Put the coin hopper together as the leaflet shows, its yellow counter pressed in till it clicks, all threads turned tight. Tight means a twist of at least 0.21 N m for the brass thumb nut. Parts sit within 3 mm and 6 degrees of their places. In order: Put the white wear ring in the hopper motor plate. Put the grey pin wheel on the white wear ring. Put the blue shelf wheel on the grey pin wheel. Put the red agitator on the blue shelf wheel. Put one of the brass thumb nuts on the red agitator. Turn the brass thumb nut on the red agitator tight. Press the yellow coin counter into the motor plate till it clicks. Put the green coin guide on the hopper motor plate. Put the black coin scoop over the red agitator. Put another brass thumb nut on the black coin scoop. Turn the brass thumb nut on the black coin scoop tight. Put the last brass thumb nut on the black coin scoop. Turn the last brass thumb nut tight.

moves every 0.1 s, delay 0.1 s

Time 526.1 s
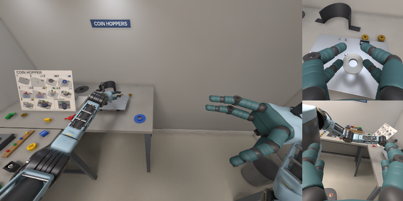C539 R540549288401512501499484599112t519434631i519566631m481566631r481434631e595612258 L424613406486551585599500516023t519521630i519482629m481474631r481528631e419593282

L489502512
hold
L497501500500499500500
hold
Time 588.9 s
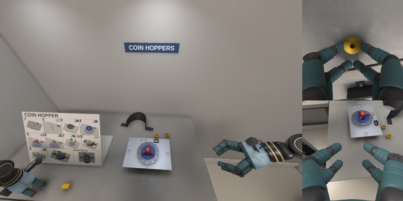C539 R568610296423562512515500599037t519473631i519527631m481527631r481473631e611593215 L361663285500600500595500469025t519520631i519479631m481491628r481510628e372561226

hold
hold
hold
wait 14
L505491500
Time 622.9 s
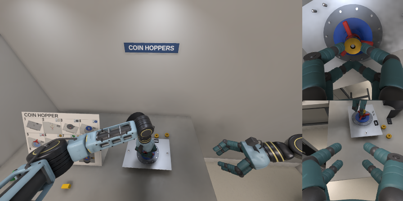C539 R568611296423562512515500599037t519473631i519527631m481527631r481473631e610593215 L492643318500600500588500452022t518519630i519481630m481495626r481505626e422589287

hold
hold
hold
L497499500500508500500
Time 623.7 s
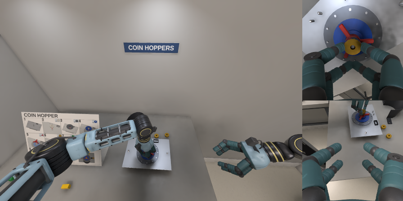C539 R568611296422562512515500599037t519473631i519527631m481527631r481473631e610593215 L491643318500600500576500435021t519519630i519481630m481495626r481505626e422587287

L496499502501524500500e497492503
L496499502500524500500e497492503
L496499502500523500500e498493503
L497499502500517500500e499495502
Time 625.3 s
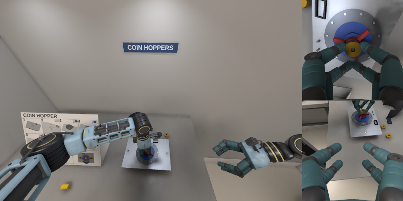C539 R567611296422562512515500599037t519473631i519527631m481527631r481473631e609593214 L490643321500600501516501401020t520519630i519482630m481495626r481505626e419583288

L494500502500523500500t498476489i502534480
L496500502500517501500i502534480
Li502535480
Li502535480
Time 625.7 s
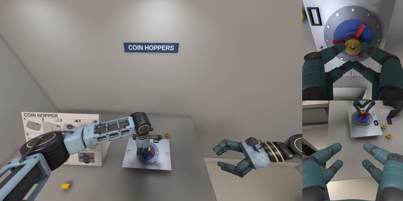C539 R568610296422562512515500599037t519473631i519527631m481527631r481473631e610593215 L490643322501600500491501400021t519519630i519481630m481495626r481505626e420582289

L497500499i502535480
Li502535480
Li502535480
L498500500500503500500i502535480
L498500500500509500500i502535480
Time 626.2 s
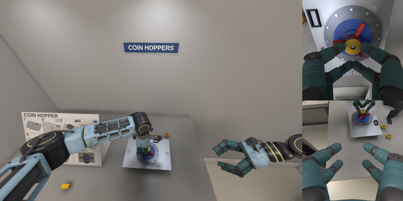C539 R568610296422562512515500599037t519473631i519527631m481527631r481473631e610593215 L490643323500600501488501401021t519519630i519481630m481495626r481505626e420582289

L498500501500514500500i502535480
L498500502500516500500i502535480
L499500501500514500500i502535479
L499500501500510500500i502535479
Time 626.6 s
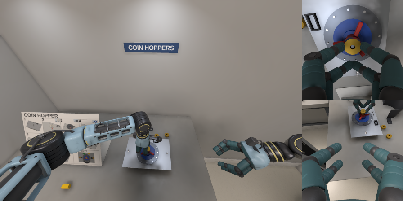C539 R568610296422562512515500599037t519473631i519527631m481527631r481473631e610593215 L490643323500600500477500403022t520519630i519481630m481495626r481505626e421581290

Li503536479
Li503536479
Li503535480
Li503535480
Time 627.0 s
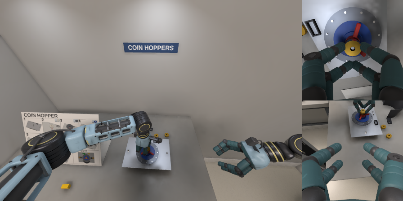C539 R568611296422562512515500599037t519473631i519527631m481527631r481473631e609593215 L490643323500600500469500405021t519519630i519481630m481495626r481505626e421581290

L498500499500500500500i503535480
Li503535480
Li503535480
Li503535479
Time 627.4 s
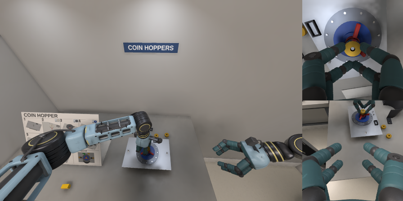C539 R568610296422562512515500599037t519473631i519527631m481527631r481473631e609593215 L491643323500600500469500405021t519518630i519481630m481495626r481505626e421581290

Lt500480491i502531484m500518489r500482489
Lt500491497i501514495m500508496r500492496
Lt500501500i500499500m500499500r500501500
Lt500503500i500497500m500496500r500504500
Lt500504500i500496500m500494500r500506500
Lt500506500i500494500m500487502r500512502
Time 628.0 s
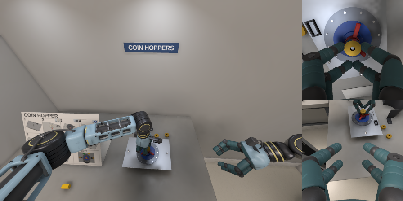C539 R568610296422562512515500599037t519473631i519527631m481527631r481473631e610593215 L491643323500600500469500405027t519521630i519478630m481492626r481508626e422581290

Lt500506501i500494501m500486504r500514504
Lt500503501i500497501m500487504r500513504
Lt500500501i500500501m500491503r500509503
Li500501500
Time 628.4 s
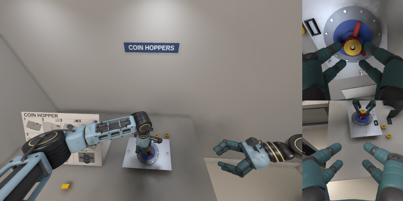C539 R568610296422562512515500599037t519473631i519527631m481527631r481473631e610593215 L491643323500600500469500405038t519527631i519473631m481479630r481522630e422581290

L499499499
hold
hold
L496499498500485500500m500499501r500501501
L494499497500471500500m500499500r500501500
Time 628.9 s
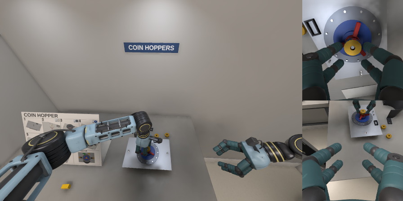C539 R568610296422562512515500599037t519473631i519527631m481527631r481473631e610593215 L491643323500600500470500405035t519526631i519474631m481475631r481525631e422581290

L494499495500460500500
L496500493500457500500
L499500492500456500500
L501500492500456500500e500507497
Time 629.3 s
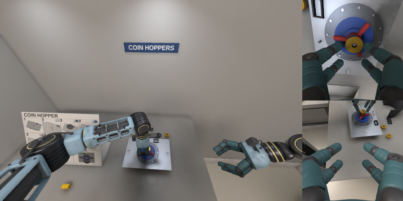C539 R568610296422562512515500599037t519473631i519527631m481527631r481473631e610593215 L489643322500600500514500401035t519526631i519474631m481474631r481526631e420583288

L502500492500456500500e502506498
L503499492500456500500
L504499493500456500500
L504499494500456500500
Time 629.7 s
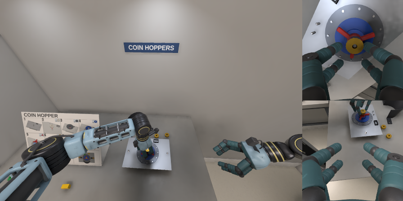C539 R568610296422562512515500599037t519473631i519527631m481527631r481473631e610593215 L490643320500600500562500421035t519526631i519474631m481474631r481526631e421586287

L505500495500456500500
L505500496501459500500
L503500496501471500500
L501500497500484500500
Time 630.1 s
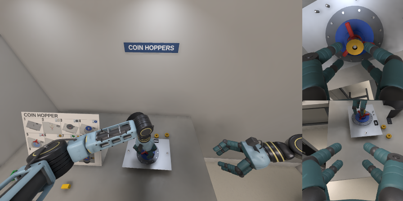C539 R568610296422562512515500599037t519473631i519527631m481527631r481473631e610593215 L492643318500600500592500461035t519526632i519474631m481474631r481526631e422590286

L500500498
hold
Lt499500499
hold
L500499499t499501499i500499500m500499500r500501500
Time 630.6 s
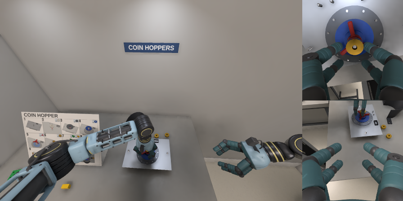C539 R568610296422562512515500599037t519473631i519527631m481527631r481473631e610593215 L493643318500600500595500469035t518526631i519474631m481474631r481526631e423591285

L501499499501501500500t500501500
hold
L501499498
hold
hold
